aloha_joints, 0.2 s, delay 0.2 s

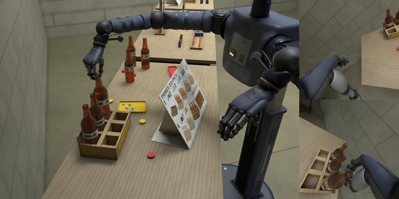R joints 87 40 -81 62 99 -60 -24, 700 -244 298, 0 0 -100, 74 67 0, 17, tips 14 28 124, 24 61 125, 6 60 126, -10 43 56, -22 42 51. L joints 0 74 36 126 78 -96 26, 404 412 400, 0 0 -100, -100 0 0, 96, tips 15 12 123, 21 -106 124, 4 -106 125, -13 -107 122, -28 -104 102. Torso joints 802. Base. Camera 848 918 903, -27 -79 -54, -94 34 -2
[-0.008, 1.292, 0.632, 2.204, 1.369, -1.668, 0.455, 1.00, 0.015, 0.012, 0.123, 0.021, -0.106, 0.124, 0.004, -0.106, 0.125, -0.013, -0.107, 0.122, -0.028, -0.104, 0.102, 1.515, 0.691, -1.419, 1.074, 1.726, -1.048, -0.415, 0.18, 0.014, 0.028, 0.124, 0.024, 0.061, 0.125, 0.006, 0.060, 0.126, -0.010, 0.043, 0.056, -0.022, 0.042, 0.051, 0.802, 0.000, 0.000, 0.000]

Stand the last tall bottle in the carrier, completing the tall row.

[-0.009, 1.286, 0.639, 2.207, 1.368, -1.675, 0.453, 1.00, 0.015, 0.012, 0.123, 0.021, -0.106, 0.124, 0.004, -0.106, 0.125, -0.013, -0.107, 0.122, -0.028, -0.104, 0.102, 1.457, 0.692, -1.415, 1.080, 1.708, -0.999, -0.425, 0.03, 0.017, 0.048, 0.117, 0.022, 0.050, 0.121, 0.006, 0.049, 0.120, -0.010, 0.043, 0.056, -0.021, 0.041, 0.052, 0.802, 0.000, 0.000, 0.000]
